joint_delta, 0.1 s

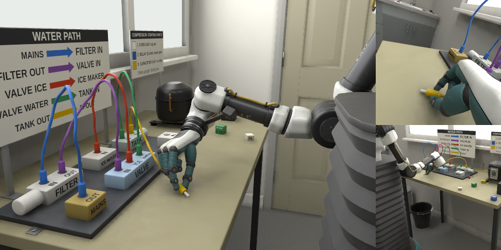R joints 17 5 88 62 -87 -46, 460 -72 18, -15 46 -88, 52 79 32, 2, tips 16 34 124, 16 59 125, 7 44 65, -9 40 58, -21 40 52. Torso joints 419. Base. Camera 250 613 353, 26 -93 -26, -96 -27 0

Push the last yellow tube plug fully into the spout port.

R501501500501500501498t501509498i501490497m500501497r500500499l500500500 B500500500
